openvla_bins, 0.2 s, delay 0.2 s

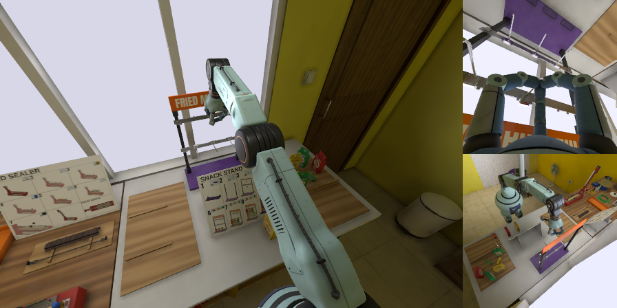R -82 -154 801, -14 58 80, -94 18 -29, 2, tips 0 -10 132, 8 5 131, -6 4 132. Base. Camera 1578, 0 -75 -66

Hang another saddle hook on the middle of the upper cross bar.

128 130 129 127 128 129 0 128 128 128 128 128 128 128 128 128 128 128 128
